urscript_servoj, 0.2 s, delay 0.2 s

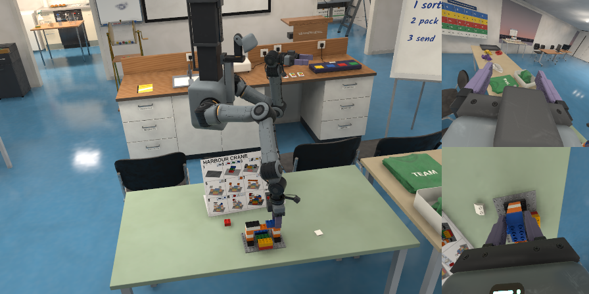R joints 106 12 128 81 51 22 -29, 461 -572 865, 0 0 -100, 40 -92 0, 40. L joints 57 2 -18 132 4 -96 13, 518 127 1421, 99 -15 2, -15 -99 3, 94. Torso joints 387. Base. Camera 636 -1854 2014, -27 82 -50, 96 28 -6
servoj([1.8485, 0.2133, 2.2305, 1.4093, 0.8934, 0.3760, -0.4984]) # right
rq_move(147) # right
servoj([0.9919, 0.0387, -0.3086, 2.3018, 0.0774, -1.6776, 0.2282]) # left
rq_move(0) # left
set_torso([0.387])
set_base([0.000, 0.000, 0.0000])

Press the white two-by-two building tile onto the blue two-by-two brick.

servoj([1.8978, 0.1885, 2.2020, 1.4184, 0.9232, 0.4160, -0.4958]) # right
rq_move(153) # right
